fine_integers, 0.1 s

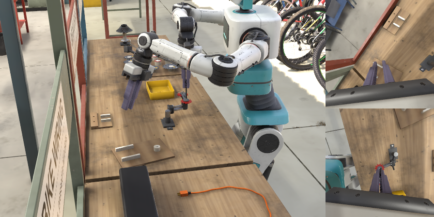R 322 153 154, 0 0 -100, 99 -12 0, 4. L 546 382 162, 33 10 -94, -50 -83 -26, 20. Base. Camera 346 1775 799, 4 -91 -42, -100 -4 -2
32161,15284,15392,23472,20880,-33,419,54553,38233,16216,-27982,8279,-4378,1983,0,0,0

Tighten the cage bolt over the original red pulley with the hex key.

32382,15245,15292,27305,15546,-32,43,54551,38236,16210,-27979,8281,-4380,1983,-1,1,0
